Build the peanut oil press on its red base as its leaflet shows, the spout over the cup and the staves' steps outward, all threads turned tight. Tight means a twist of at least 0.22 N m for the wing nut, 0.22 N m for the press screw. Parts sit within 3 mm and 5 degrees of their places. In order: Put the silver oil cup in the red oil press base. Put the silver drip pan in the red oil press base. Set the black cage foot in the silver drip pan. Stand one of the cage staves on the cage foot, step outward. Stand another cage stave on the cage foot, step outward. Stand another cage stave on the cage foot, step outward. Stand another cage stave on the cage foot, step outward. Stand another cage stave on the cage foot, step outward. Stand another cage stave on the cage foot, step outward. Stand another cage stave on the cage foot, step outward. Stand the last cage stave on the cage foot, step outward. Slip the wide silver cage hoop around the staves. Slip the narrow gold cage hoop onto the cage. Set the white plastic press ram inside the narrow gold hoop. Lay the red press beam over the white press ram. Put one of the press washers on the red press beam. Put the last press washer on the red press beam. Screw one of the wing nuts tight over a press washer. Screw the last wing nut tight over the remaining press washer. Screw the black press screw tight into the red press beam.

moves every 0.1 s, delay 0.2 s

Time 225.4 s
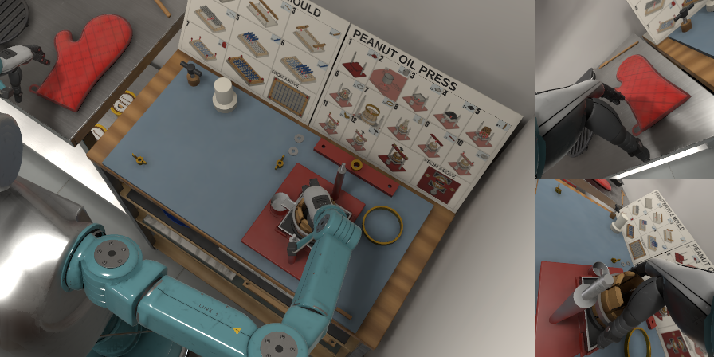C568 R522817355503600500483501599096t515480619i522617619m504613625e500744271 L353819445500600500458500409096t515512623i521394624m504394625e288805390

R500490500t501501501i500497502
R500481500t501501501
R502473499
R508466497501501500500t500499500
R516469493500502499500
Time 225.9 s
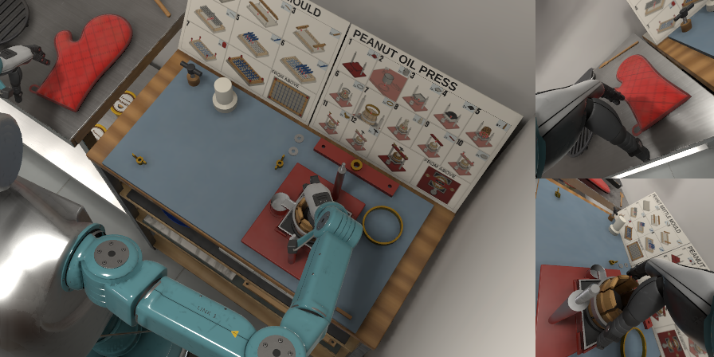C568 R523810355503600500483501599096t516479620i522614621m504613625e499743270 L353819445500600500458500409096t515512623i521394624m504394625e288805390

R525483489500504498500
R533500487500505498500
R539515485500506498500
R542525485500506498500
R543530488500507497500
